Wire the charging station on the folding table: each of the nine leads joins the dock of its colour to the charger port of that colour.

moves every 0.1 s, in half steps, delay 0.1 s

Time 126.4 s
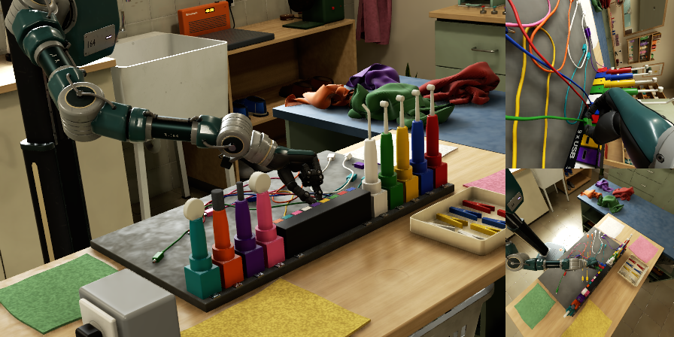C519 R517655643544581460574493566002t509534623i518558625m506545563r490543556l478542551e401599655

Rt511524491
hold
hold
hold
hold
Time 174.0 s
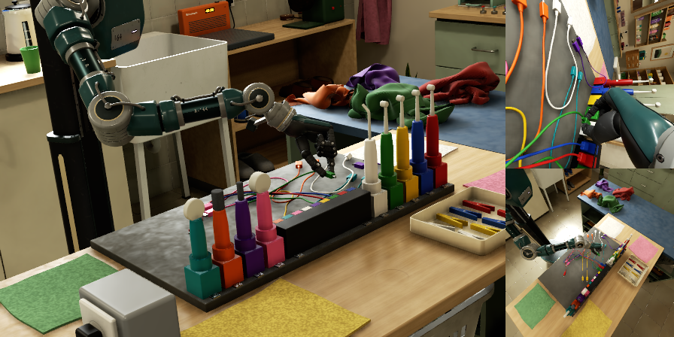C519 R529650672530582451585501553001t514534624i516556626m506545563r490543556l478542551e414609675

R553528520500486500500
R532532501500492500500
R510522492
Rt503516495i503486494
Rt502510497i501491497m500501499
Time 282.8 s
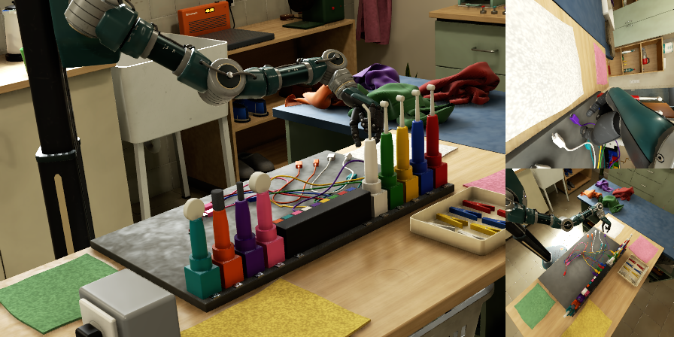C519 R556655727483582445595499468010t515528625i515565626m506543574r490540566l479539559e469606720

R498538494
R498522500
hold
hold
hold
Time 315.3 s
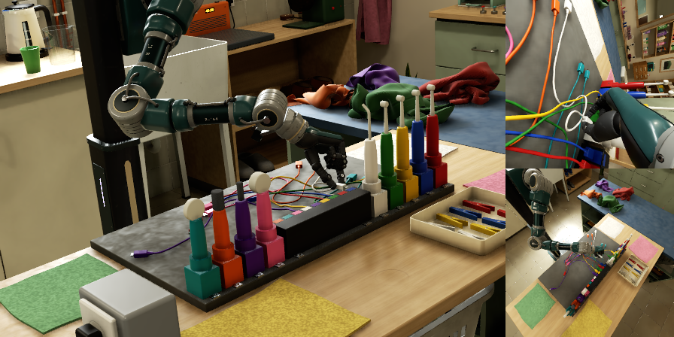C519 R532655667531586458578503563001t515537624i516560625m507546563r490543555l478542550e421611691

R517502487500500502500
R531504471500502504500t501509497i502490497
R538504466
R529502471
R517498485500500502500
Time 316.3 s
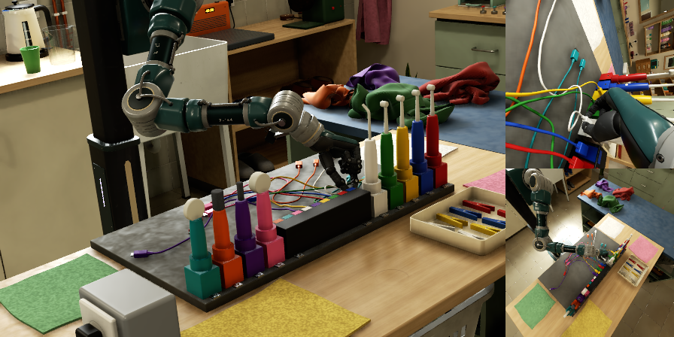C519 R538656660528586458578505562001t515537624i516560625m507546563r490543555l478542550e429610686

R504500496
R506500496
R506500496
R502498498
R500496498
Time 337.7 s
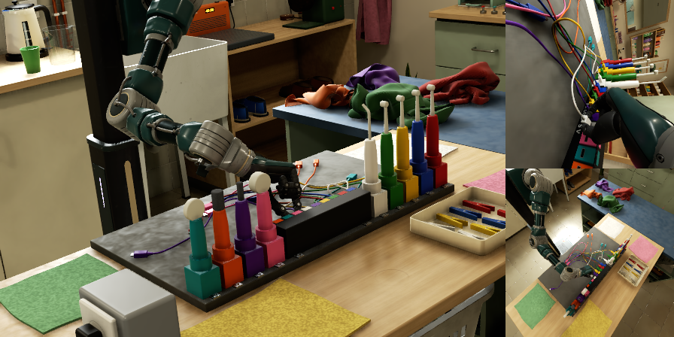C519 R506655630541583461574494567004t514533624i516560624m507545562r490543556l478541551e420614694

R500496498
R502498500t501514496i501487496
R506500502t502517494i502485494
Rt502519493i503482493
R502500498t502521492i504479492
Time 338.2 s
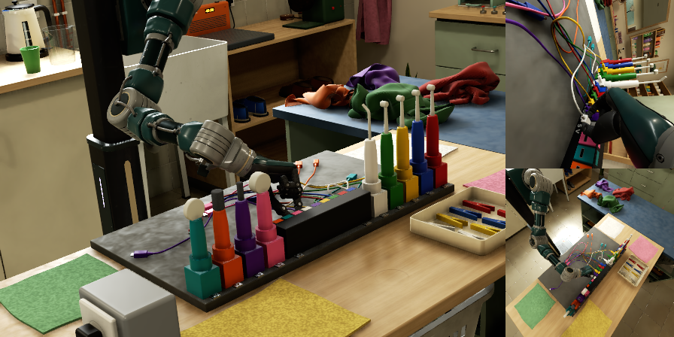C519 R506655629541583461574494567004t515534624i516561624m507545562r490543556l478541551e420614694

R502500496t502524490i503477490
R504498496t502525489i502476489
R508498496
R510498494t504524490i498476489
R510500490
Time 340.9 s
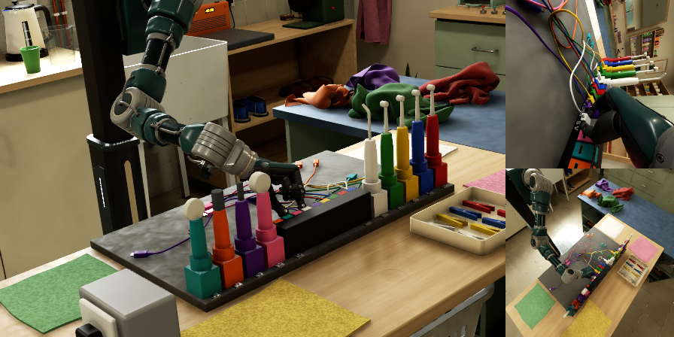C519 R507655627542582461574494567005t517534624i516564625m507545562r490543556l478541551e422613692

R483454521
R485460523t499497500m500499504r500498503l500500502
R489476516t499496500r500497504l500499503
Rt499496501i500501501m500499508r500498507l501498506
Rt499498501m500500505l500499503
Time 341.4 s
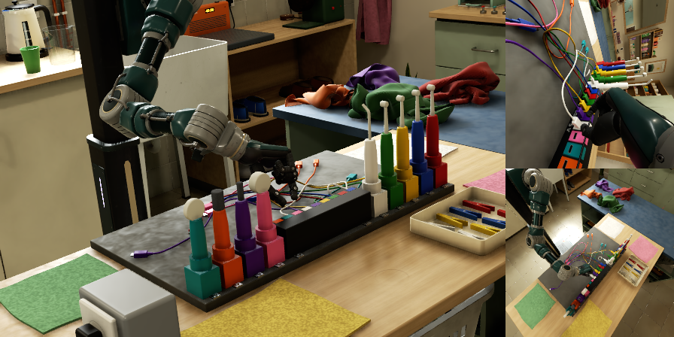C519 R504647631541582461575494566007t516531624i516563625m507544566r490541559l478541553e416612694

Rm500500503r500499503
Rm500500502r500500502l500500502
Rm500500502r500500502e496490492
R502498504r500500502e485472481
Rm500500502r500500502l500500502e477456473
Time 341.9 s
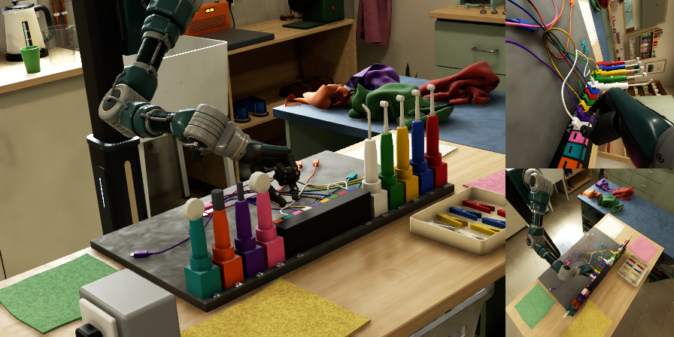C519 R504647631541582461574494566009t515530625i516564626m507543571r490540565l478540558e416611693

Rm500500502e475450471
Rm499500502e481456475
Rl501499501
Rm500500501
hold
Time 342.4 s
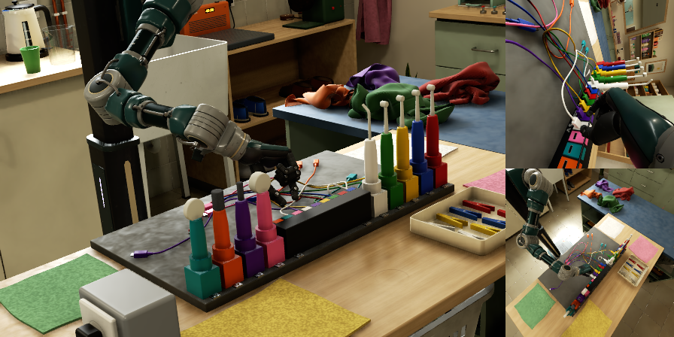C519 R504647631541582461575494566009t515530625i516564626m506543574r490540566l479539560e410601688

hold
R500496506
R507490518500508500500t500497500i500503500e498508508
R518480535500516500500e493520520
R530468555498524502500i499502500e495536534
R537460568498532502500e493534534
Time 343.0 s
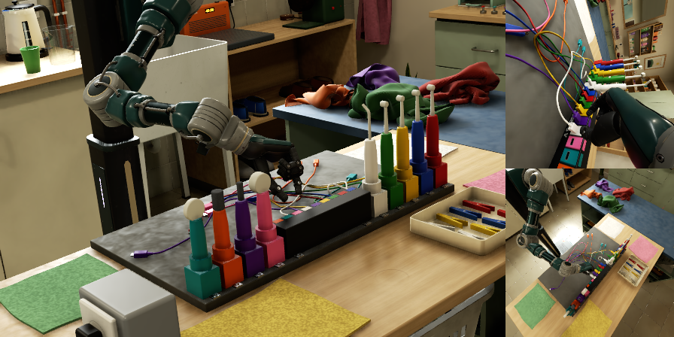C519 R506645635538583459579494561013t515527625i516566626m507543574r490540566l479539560e409603690

R543456576498536502500e493522526
R545454580498538500500e501518516
R545454580498538500500e519530517
R547454580500538500500e539544518
R547462580500540502500
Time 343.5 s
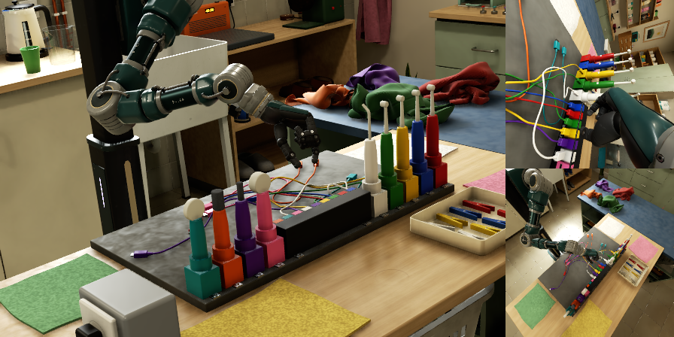C519 R516634653522582448594496534013t515527625i515567626m507543574r490540566l479539560e408610697

R547472580500540502500
R545488578498540502500
R545504578498540500500
R545522578500540502500
R545536578500540502500
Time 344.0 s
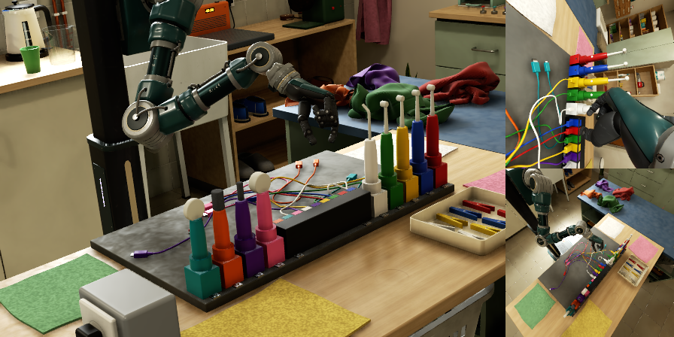C519 R527630672503582443600497501013t515527625i515567626m507543574r490540566l479539560e426624703

R545544576500538502500
R545550576500538502500
R545552576500538502500
R543552576498538502500
R539552570498534502500e568518557
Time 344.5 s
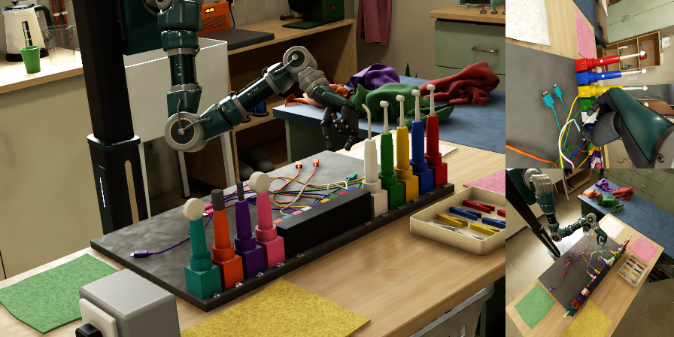C519 R538642691482582446595499468013t515527625i515567626m507543574r490540566l479539560e446635719

R533550560500530502500e556508541
R520546537500520502500
R509538518500510500500
R500524506
R498510502
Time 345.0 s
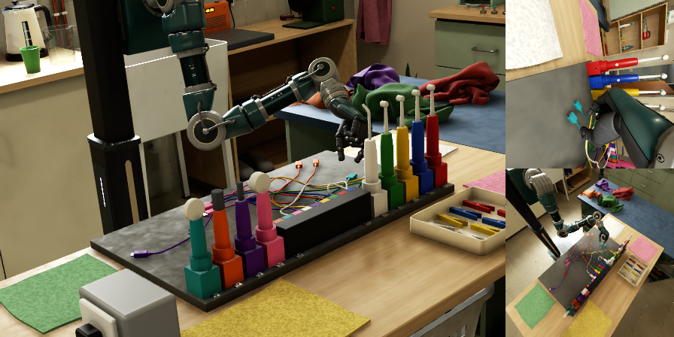C519 R544654702471581450587500450013t515527625i515567626m507543574r490540566l479539560e457638730

hold
hold
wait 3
R496498500
hold
R496498500
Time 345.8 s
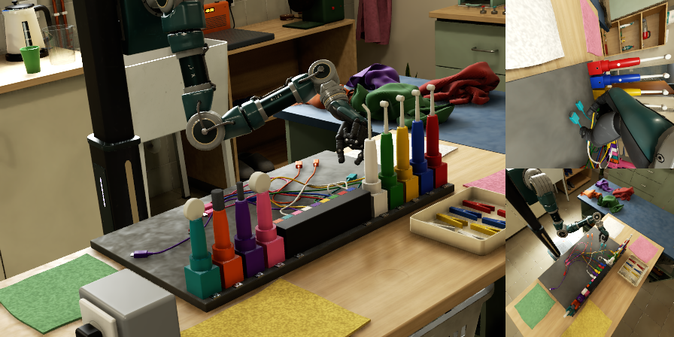C519 R543654701472582450587500451013t515527625i515567626m507543574r490540566l479539560e457638730

hold
hold
R500520494500500496500
R502540490498500494500e483498479
R500548490498500494500e484494465
R498538494e489494472
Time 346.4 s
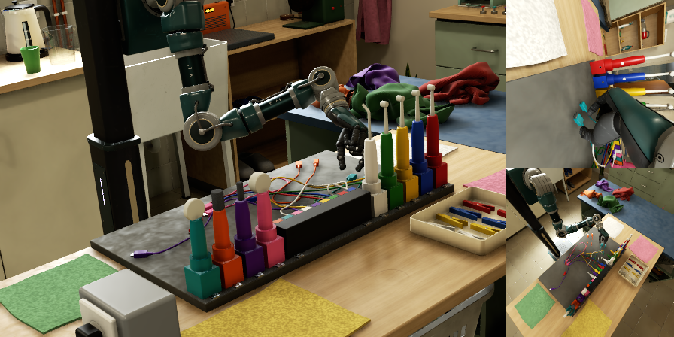C519 R544659700473582449587498451013t515527625i515567626m507543574r490540566l479539560e455638729

R498522500
R498508502
Rt501500500
hold
Rt502500500
R498500500t503500500
R498498500
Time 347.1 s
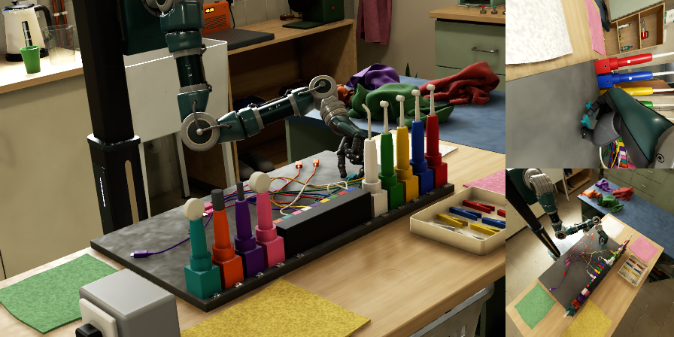C519 R544663700474582449587497451013t514527624i515567626m507543574r490540566l479539560e453637726

Rt502505500i501494500
hold
Rt501505500i501494500
Rt501505500i500494500
Rt501505500i500494500
Rt501501499i500497499
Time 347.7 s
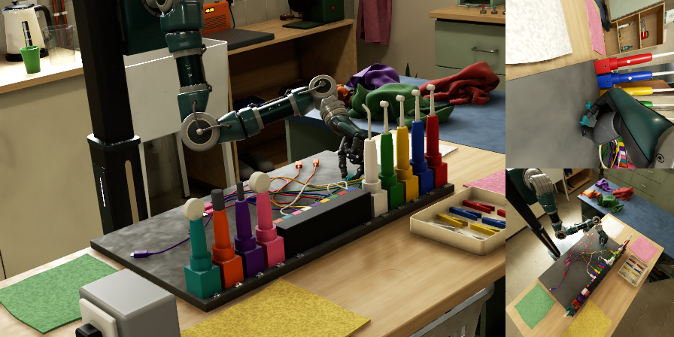C519 R544663700474582449587497451006t514530625i516560626m507543574r490540566l479539560e453637726

Rt501508498i501492497m500500499r500500499l500500499
Rt502514496i502486495m500500497r500500497l500500497
Rt502511497i502490497l501500497
Rt502509498i501493498m500500497r500500497
Rm500500497r500500497l501501497
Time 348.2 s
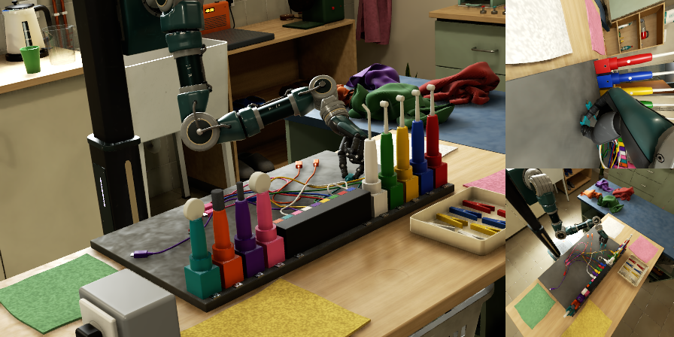C519 R544663700474582449587497451005t514531624i516558626m507544571r490540564l479539557e453637726

Rm500500497
Rm500500497r500500497l500500498
Rm500500497r500500497l500500498
hold
R498496502m500500497r500501498l500501498
R496482506
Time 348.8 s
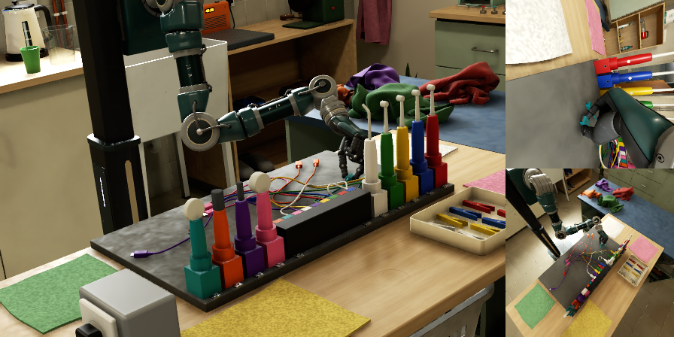C519 R544663700474582449587497451005t514531625i516558626m507544566r490540559l479540553e453637726

R495468514500496500500
R493464524500486500500m500501499r499501499l500501499
R491472530498476500500
R487484533500468500500
R484494535500464500500r500501499
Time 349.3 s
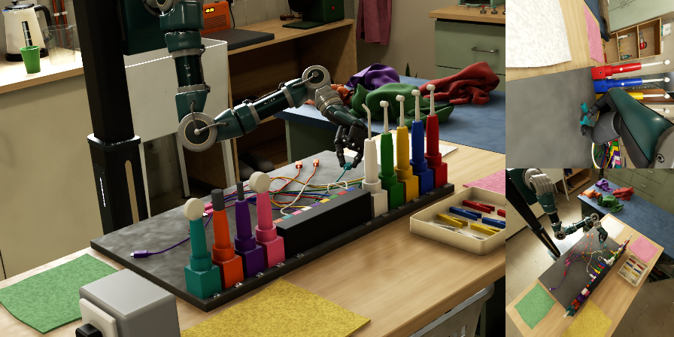C519 R543657704480582446592496461006t515531625i516558626m507545564r490541557l478541551e451637725

R484498535500462500500
R487500533500462500500
R487500533500462500500
R487498533500462500500
R487498533500462500500e466476454
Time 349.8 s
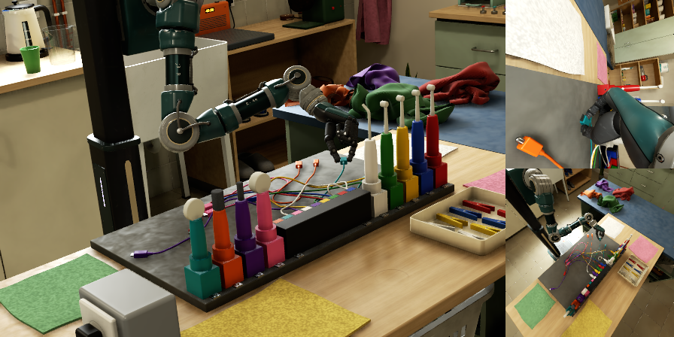C519 R541657713499582442600497493006t515531625i516558626m507545564r490542557l478541551e441634718

R489498534500460498500
R489500534500460498500t500509497
R487500533502462500500i502491497r500501500
R489500534502462500500i502492497
R489498532500462500500i501491497m500500499
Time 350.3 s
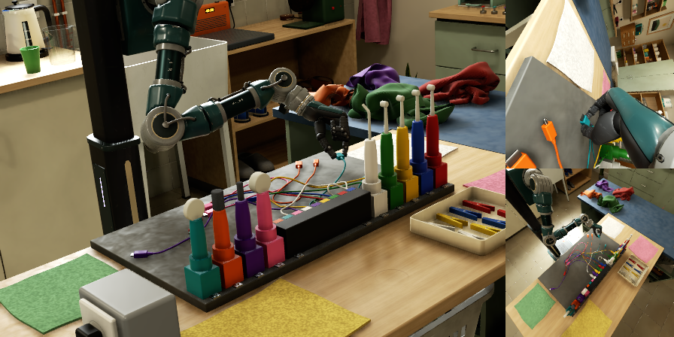C519 R538657721518582446596496526005t514531624i516558626m507545564r490543557l478541551e433628707

R489500532500462500500t501508498i501492497
R489498532500462500500
R489500534500462500500
R489502532500462500500
R491512530502466500500
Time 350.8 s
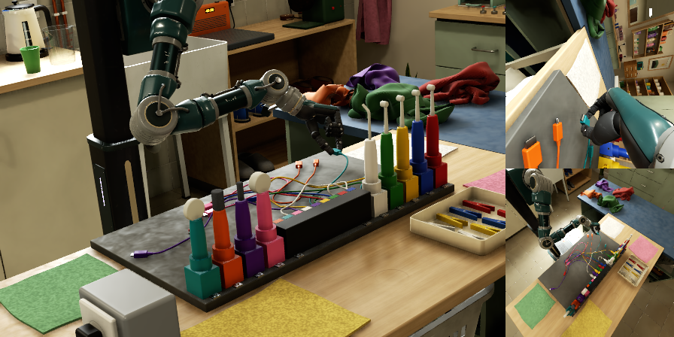C519 R536657729535582454583497556006t514531624i516558625m507545563r490543557l478541551e430619695

R493522524502472500500t501509498i501491497
R495530518500482500500t501508498i501492497
R496530510i501492498
R498520506
R500508504
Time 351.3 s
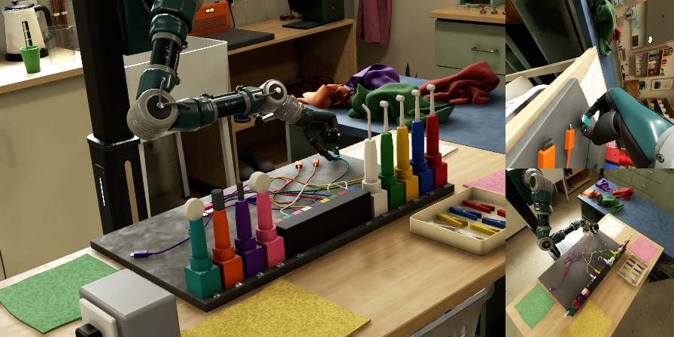C519 R535663734542582461572497569006t514531624i516559626m507545563r490543557l478541551e431614690

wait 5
R500500502
hold
hold
Rt500504499i500496499
Rt499500500i500499500
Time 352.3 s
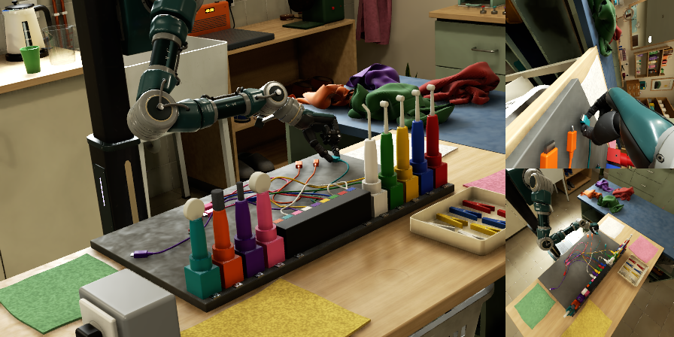C519 R536663734542582461572496569006t514531624i516559626m507545563r490543557l478541551e431614690

Rt500499500i500501500
Rt500498500i500501500
Rt500498500i500502500
Rt500497500i500503500
Rt501495500i500507499m500500502r500499502l500499502
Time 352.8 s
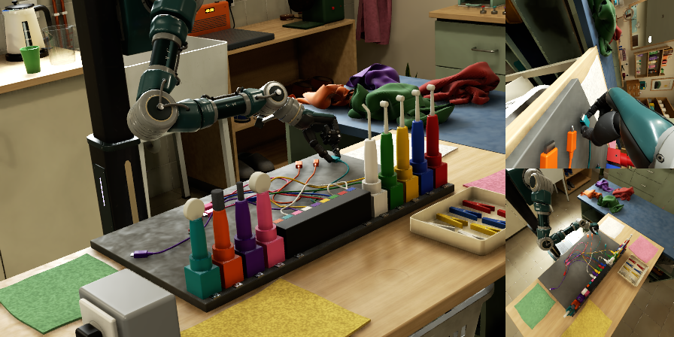C519 R536663734542582461572496569009t514529624i516561626m507545563r490543557l478541551e431614690

Rt501498500i499506499m500499507r500498506l500498505
Rt501500500m500500505r500499504
Ri499501500m500500503
Rm499499504r500500502l501500502
Rm499499505
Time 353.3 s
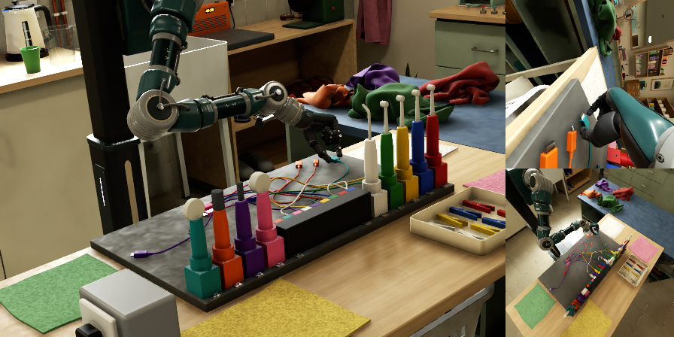C519 R536663734542582461572496569015t515526624i515568625m507544569r490542561l478539556e431614690

R500496502m499500505r500500502l501500502
R500490502i500499500m500500502r500500502l500500502
R500480502m500501501
R498470502
R498464502r500499501l500500501
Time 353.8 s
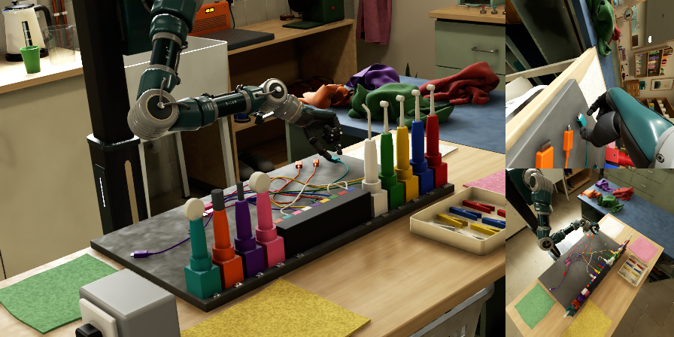C519 R536661734542582461572496569014t515527624i515567625m506543574r490541565l479539559e431614690

R498464502m500500501
R500472502r500499501
hold
hold
R500500502
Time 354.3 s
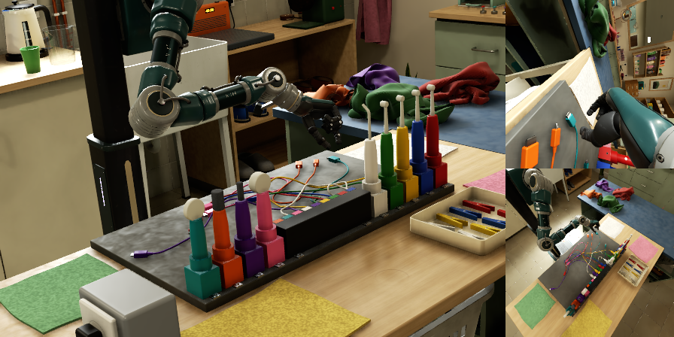C519 R536654734542582461572496569014t515527624i515567625m506543574r490540566l478539560e432612687

hold
R500496500500502500500t500502500i500498500
R502486494500508500500t500504499i500495499m500500499
R507472484500516500500t500502500i500498500m500501500
R513454477500524500500t500504499i500495499m500500499
R517442469500530500500t501509498i502491498m500500498r500500498l501500498
R518436465498536502500t500499500i500501500m500500501r500500501l501500500
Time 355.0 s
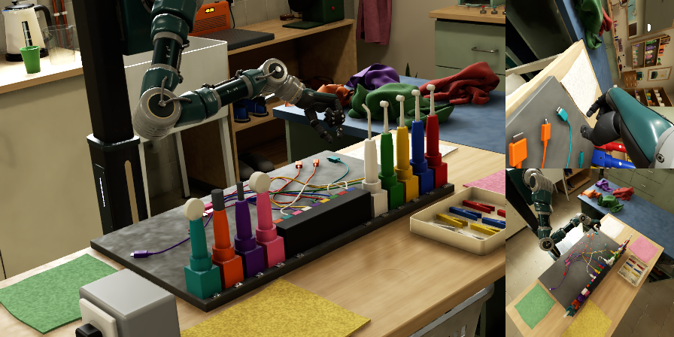C519 R537648730537582456580496560008t515531624i515562625m506544574r490540566l478539560e433613689

R520434463498538502500t500497501m500500501r500500501
R520434461498538502500l500500501e556516510
R522440459500538500500e560512509
R522458459500540500500
R520476461498540502500
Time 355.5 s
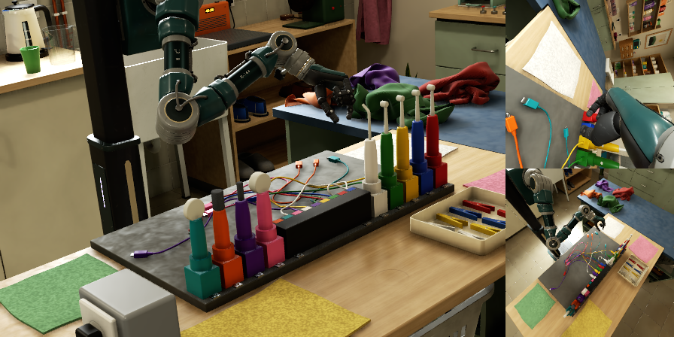C519 R542632719520582447595497531010t515529624i515564625m506544574r490540566l479539560e444618692

R520498461498540502500
R522516461498538502500
R522536459500538502500
R520548459500538502500
R520556459500538500500
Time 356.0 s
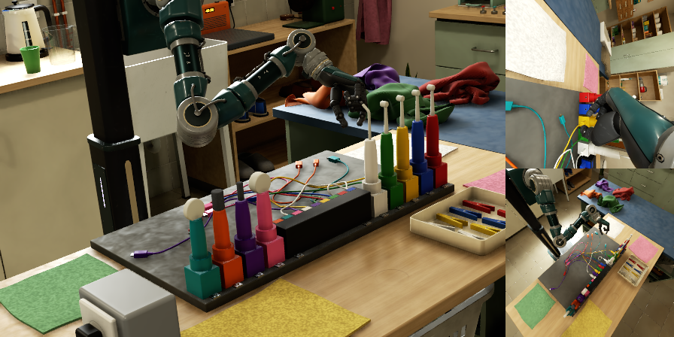C519 R547635708499582443600499498010t515529624i515564625m506544574r490540566l479539560e455622697

R520558459498536500500
R518558461498534500500
R515556467500530500500e521510519
R511550478500520500500
R505542488500510500500
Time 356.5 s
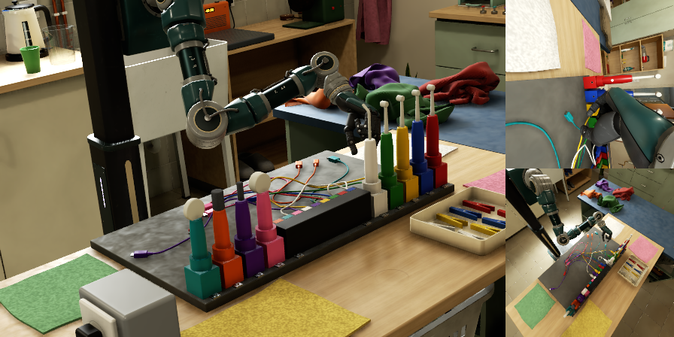C519 R551650699482582446595500469010t515529624i515564625m506544574r490540566l479539560e459627704

R500524496
R496508500
R498500502
hold
hold
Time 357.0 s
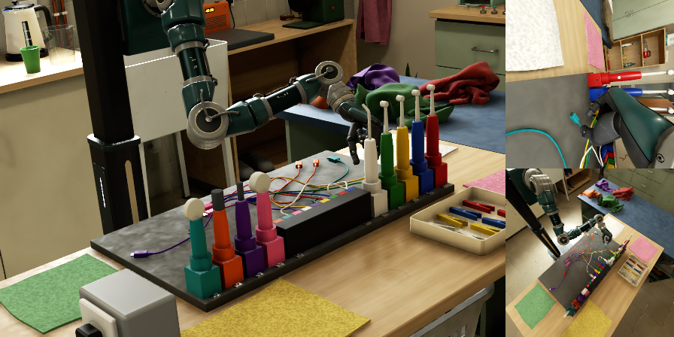C519 R551654698481582446594500466010t515529624i515564625m506544574r490540566l479539560e460627705

R500520494498502496500
R504540490496504494500
R502548490
R502536496
R498522500
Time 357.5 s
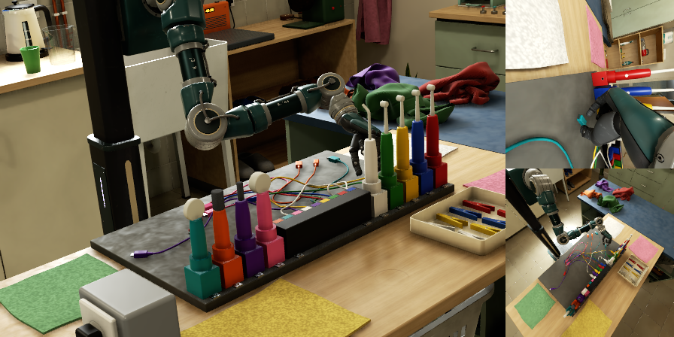C519 R552662696482582445593497465010t515529624i515564625m506544574r490540566l479539560e459628707

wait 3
R498500500t502499500
R498498500t502502500i500498500
Rt501504500i500496500
hold
R498498500t501505500i500496500
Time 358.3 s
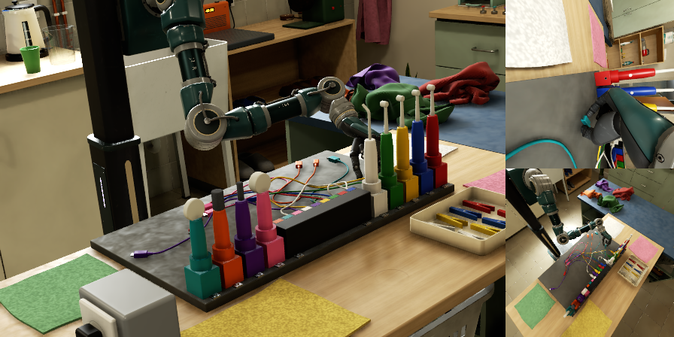C519 R552663696482582445594497465007t514531624i515562625m506544574r490540566l479539560e458629707

Rt501504500i501496500
Rt501504500i501496500
Rt501502499i500498499
Rt501507498i501493498m500500499r500500498l500500499
Rt502512496i502488496m500500497r500500497l500500497
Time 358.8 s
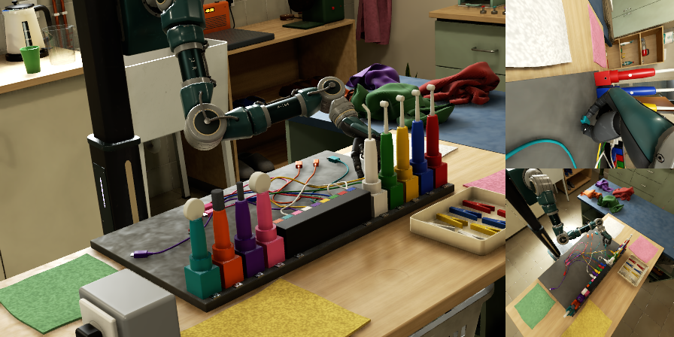C519 R552663696482582445594497465003t515534624i516559625m506544574r490540566l479539560e458629707

Rt501509497i501492497l501500497
Rt501507498i501495498m500500497r500500497
Rm500500497r500500497l501501497
Rt501506498i501494498m500500497
Rm500500497r500500497l500500498
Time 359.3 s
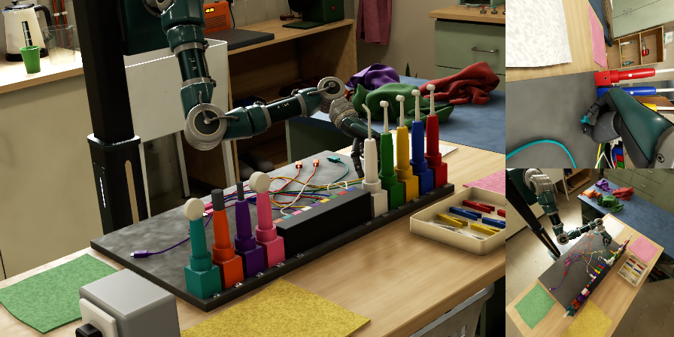C519 R552663696482582445594497465002t515535624i516559625m506544570r490540562l479540555e458629707

Rm500500497r500500497l500500498
hold
R496490504m500500497r500501498l500501498
R496476510
R493466522500492498500
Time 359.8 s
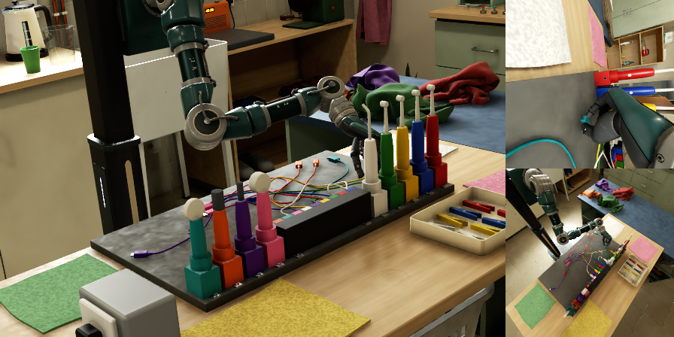C519 R552662696482582445593497465002t515535624i516558625m507544565r491540558l479540552e458629707

R490468538500482498500m500501499r499501499l500501499
R486478551500474500500
R483488559500468500500e479490483
R483496561498464500500
R483498561500462500500t501507498i501493498r500501499
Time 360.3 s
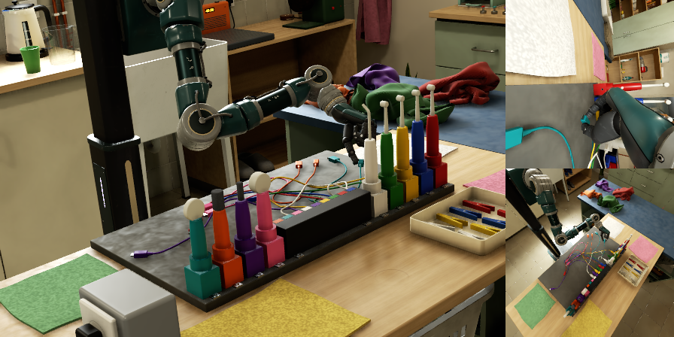C519 R550657707493582443599496483002t515535624i516558625m507545564r490541557l478541551e455628705

R483498563500462500500t501506499i501494498
R483498563500462500500t501507498i501493498
R483500561500462500500t500506498i500494498r500501500
R483500559502462500500
R481500559502464500500
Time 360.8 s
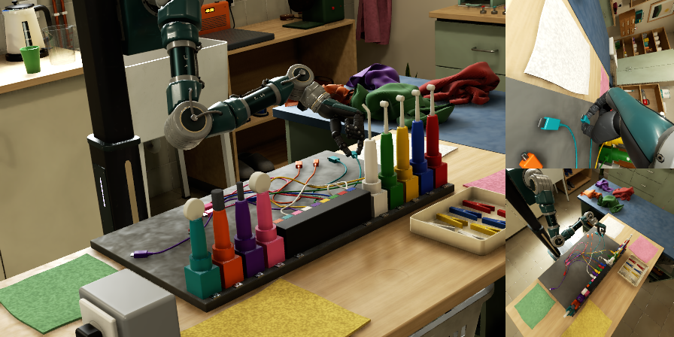C519 R547657722512581443599497516002t515535624i516558625m507545564r490542556l478541551e449625700

R483500559500464500500
R486506555500466500500e499482476
R488518550500470500500e499484480
R490528538502480500500
R495532522500490500500
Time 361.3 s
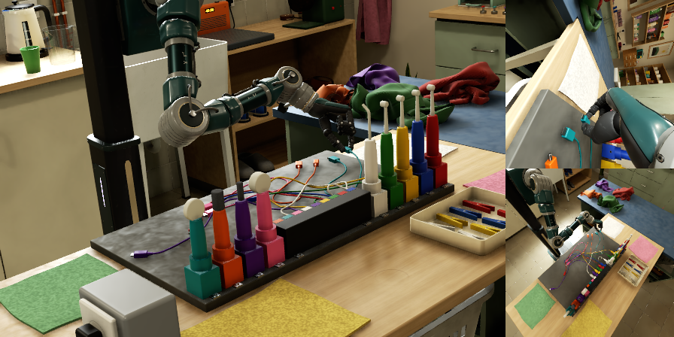C519 R544659736528582449590497544002t515535624i516558625m507545564r490543556l478541551e447621695

R498526508
hold
hold
hold
Rt501504499i501495498
Rt500501500i500498500
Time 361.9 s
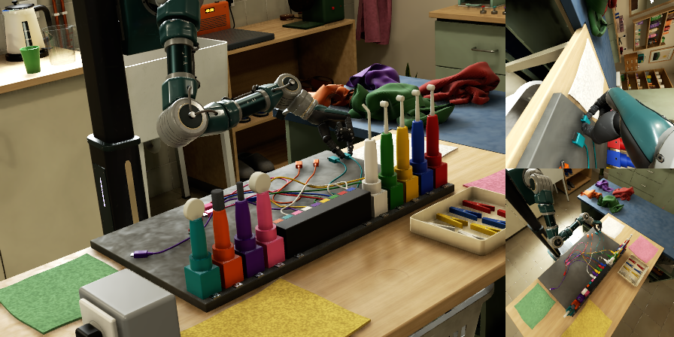C519 R544663738529582450589497546002t515535624i516558625m507545564r490543556l478541551e446622696

Rt500499500i500501500
R498500502t500499500i500501500
Rt500498500i500502500
Rt500498500i500503500
Rt500498500
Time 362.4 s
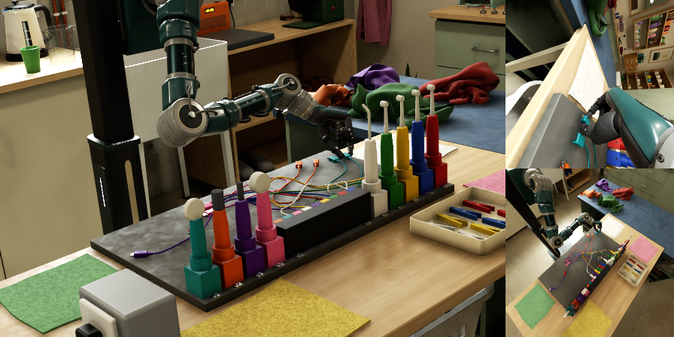C519 R544663738529582450589497546005t515533624i516560625m507545564r490543556l478541551e446622696

Ri499503500m500499503r500498502l500499502
Rt500498500m500498504r500499504l500499503
Rm500500503l501497504
R498498500i500501500m500498504r500499507l501499505
R498490500m500498504r500499505
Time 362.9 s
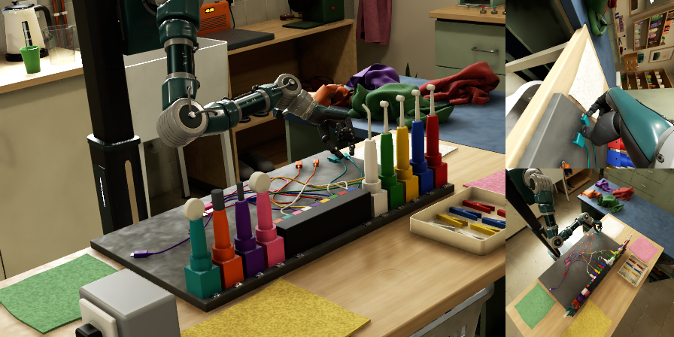C519 R544663738529582450589497546009t515530624i515564625m507543567r490542560l478540554e446622696

R498482502m500498504r500499504l500500503
R500474502m500500502r500500502
R500468502m500501502l500500502
R498464502
R498466502
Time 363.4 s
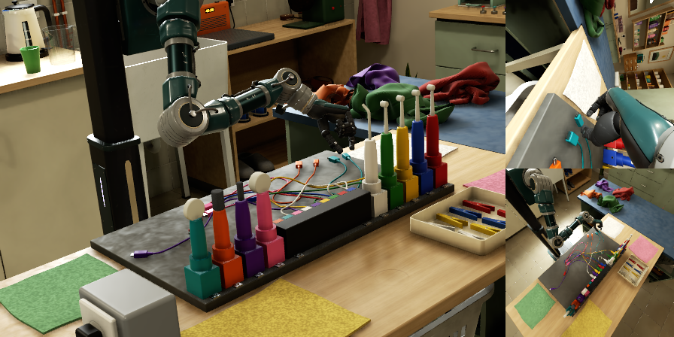C519 R544659738529582450589497546009t515530624i515565625m507542572r490540566l479539559e447621695

R498478500m499501501
Rm499501501
Rm500501501
Rm500501501
hold
R498492502
